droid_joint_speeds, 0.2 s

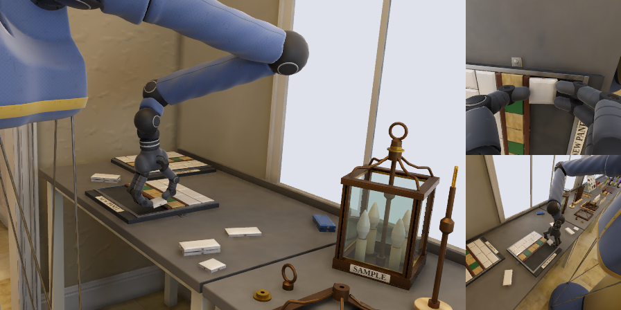R joints 74 37 -119 133 -73 -43 24, 430 -180 46, 14 -5 -99, -94 32 -15, 41, tips 0 -34 159, 15 30 161, -15 30 161. Torso joints 855. Base. Camera -725 -1179 553, 83 52 -22, 54 -84 6

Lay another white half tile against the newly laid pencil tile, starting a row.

[0.05, -0.13, -0.11, -0.08, 0.07, 0.01, 0.06, 0.82, 0.000, 0.000, 0.000, 0.000, 0.000, 0.000, 0.000, 0.000, 0.000, 0.001, 0.000, 0.000, 0.00]
